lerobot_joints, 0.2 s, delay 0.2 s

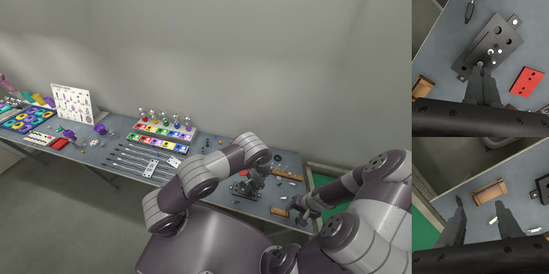R joints 23 27 30 117 4 7 -17, 326 -301 130, 0 1 -100, 18 98 1, 50. L joints -41 48 25 82 0 26 -12, 386 -90 87, -1 0 -100, 79 61 0, 5. Torso joints 797. Base. Camera 14 28 869, 60 26 -76, 39 -92 0
{"right_j1.pos": 23.0, "right_j2.pos": 26.7, "right_j3.pos": 30.2, "right_j4.pos": 116.7, "right_j5.pos": 3.7, "right_j6.pos": 6.7, "right_j7.pos": -16.6, "right_grip.pos": 54, "left_j1.pos": -40.5, "left_j2.pos": 47.9, "left_j3.pos": 24.7, "left_j4.pos": 81.8, "left_j5.pos": 0.2, "left_j6.pos": 25.9, "left_j7.pos": -12.3, "left_grip.pos": 5, "t1.pos": 796.7, "forward.pos": 0.0, "left.pos": 0.0, "turn_left.pos": 0.0}

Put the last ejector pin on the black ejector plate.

{"right_j1.pos": 23.0, "right_j2.pos": 26.7, "right_j3.pos": 30.2, "right_j4.pos": 116.7, "right_j5.pos": 3.7, "right_j6.pos": 6.7, "right_j7.pos": -16.6, "right_grip.pos": 54, "left_j1.pos": -40.5, "left_j2.pos": 48.4, "left_j3.pos": 24.9, "left_j4.pos": 81.5, "left_j5.pos": 0.2, "left_j6.pos": 25.4, "left_j7.pos": -12.3, "left_grip.pos": 0, "t1.pos": 796.7, "forward.pos": -0.2, "left.pos": -0.1, "turn_left.pos": 0.0}
